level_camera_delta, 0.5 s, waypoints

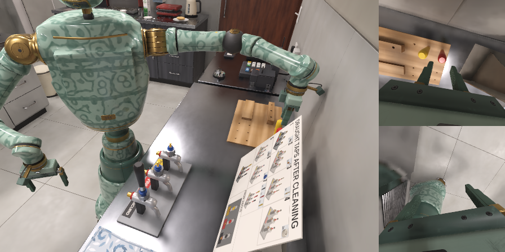R -538 738 547, 0 100 0, -97 0 -24, 110. L 387 501 704, -2 100 1, -30 0 -95, 42. Base. Camera 1561, 1 61 79, 100 -2 0

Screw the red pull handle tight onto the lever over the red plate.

R500500500 L500572499499501498500 B500500500
